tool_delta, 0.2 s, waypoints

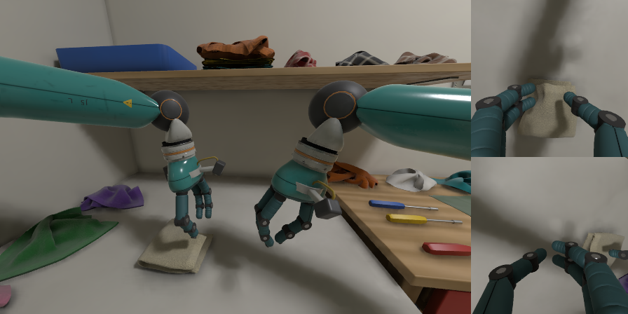R 73 224 236, -30 96 2, -95 -29 -12, 7, tips 0 -13 145, 12 12 146, -12 11 147. L -81 236 289, 17 99 -3, -15 0 -99, 41, tips 0 30 145, 12 -29 147, -12 -28 147. Base. Head 3 17. Camera 1085, 0 30 96, 100 0 0

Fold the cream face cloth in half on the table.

R500500500500500500501t500500500i500499500m500500500 L501500492500500500501t500500500i500500500m500500500 E501500
